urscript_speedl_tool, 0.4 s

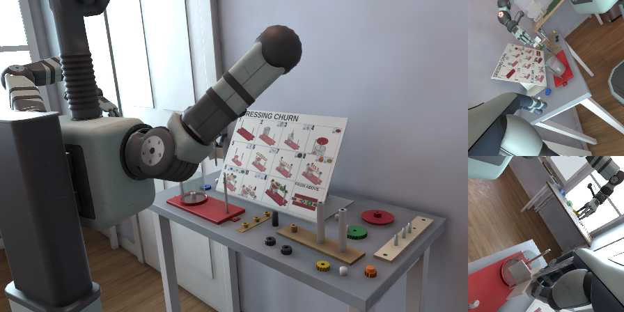R -64 267 1050, -5 100 4, -84 -6 54, 0, tips 13 34 104, 20 46 105, 5 44 105, -8 36 47. L -475 240 1333, 0 100 -1, -93 1 36, 81, tips 12 11 103, 20 -90 104, 5 -89 105, -8 -34 55. Base. Camera 469, -2 27 96, 100 7 0

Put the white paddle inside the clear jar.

speedl(in_tool([-0.029, 0.212, 0.093, -0.02, -0.03, 0.46]), a=5) # right
rq_move(255) # right
set_thumb([0.000, 0.000, 0.000]) # right
set_index([0.000, 0.000, 0.000]) # right
set_middle([0.000, 0.000, 0.000]) # right
set_ring([0.000, 0.000, 0.000]) # right
speedl(in_tool([-0.001, 0.002, 0.001, 0.00, 0.00, 0.00]), a=5) # left
rq_move(0) # left
set_thumb([0.000, 0.000, 0.000]) # left
set_index([0.000, 0.000, 0.000]) # left
set_middle([0.000, 0.000, 0.000]) # left
set_ring([0.000, 0.000, 0.000]) # left
set_base([0.000, 0.000, 0.000])
